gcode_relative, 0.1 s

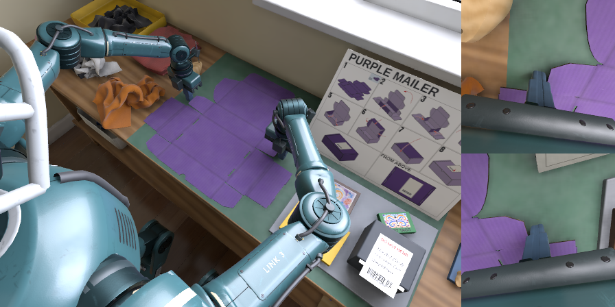R 573 -104 738, 2 -1 -100, 1 -100 1, 0. L 575 291 737, 1 0 -100, -1 -100 -1, 0. Base. Camera 147 -280 1480, 38 35 -85, 63 -78 -4

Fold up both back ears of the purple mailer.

T1 G91 G1 X-0.5 Y5.0 Z0.6
T2 G91 G1 X0.2 Y-2.8 Z-0.9
